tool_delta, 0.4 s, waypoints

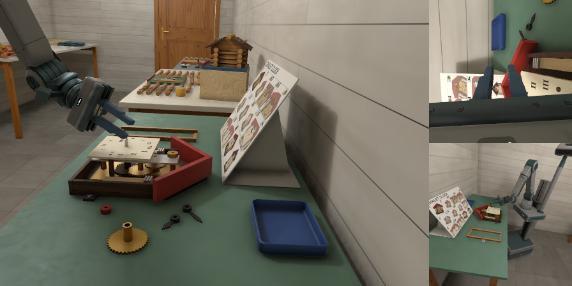R -182 215 656, 85 39 -36, -44 89 -9, 22. Base. Camera 1186, 2 35 94, 100 -5 0

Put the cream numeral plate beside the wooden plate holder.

R443537409536478512500 B500500500
